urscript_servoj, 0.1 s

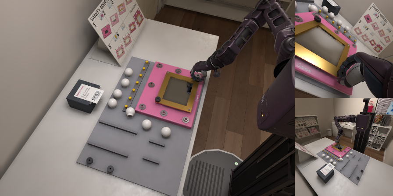R joints 75 80 -118 136 18 -60 93, 336 -268 66, -10 3 -100, 98 -18 -10, 20, tips 12 23 104, 20 56 105, 5 55 105, -9 36 47, -18 35 43. Torso joints 707. Base. Camera 380 521 943, 14 -56 -82, -95 -31 4
servoj([1.3011, 1.3981, -2.0667, 2.3818, 0.3179, -1.0556, 1.6273])
rq_move(193)
set_thumb([0.012, 0.023, 0.104])
set_index([0.020, 0.056, 0.105])
set_middle([0.005, 0.055, 0.105])
set_ring([-0.009, 0.036, 0.047])
set_little([-0.018, 0.035, 0.043])
set_torso([0.707])
set_base([0.000, 0.000, 0.0000])

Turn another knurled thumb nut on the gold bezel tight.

servoj([1.3038, 1.3914, -2.0640, 2.3844, 0.3265, -1.0725, 1.6273])
rq_move(239)
set_thumb([0.015, 0.031, 0.102])
set_index([0.020, 0.052, 0.104])
set_middle([0.005, 0.052, 0.104])
set_ring([-0.009, 0.035, 0.047])
set_base([0.000, 0.000, 0.0004])
